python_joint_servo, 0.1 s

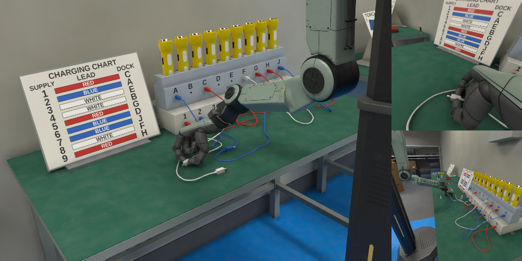R joints 15 -10 84 42 -48 -30, 470 45 3, -1 42 -91, 100 2 0, 0, tips 22 41 128, 26 68 132, 8 53 76, -14 51 67. Torso joints 828. Base. Camera -315 828 599, 63 -67 -40, -75 -66 -7
arm.servo_j([0.263, -0.183, 1.466, 0.728, -0.840, -0.516])
arm.gripper.move(0.000)
arm.move_thumb(0.022, 0.041, 0.128)
arm.move_index(0.026, 0.068, 0.132)
arm.move_middle(0.008, 0.053, 0.076)
arm.move_ring(-0.014, 0.051, 0.067)
torso.move(0.828)
base.move(0.000, 0.000, 0.000)

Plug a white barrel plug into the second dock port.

arm.servo_j([0.286, -0.198, 1.586, 0.680, -0.935, -0.451])
arm.move_thumb(0.024, 0.051, 0.124)
arm.move_index(0.027, 0.057, 0.126)
arm.move_ring(-0.013, 0.051, 0.067)
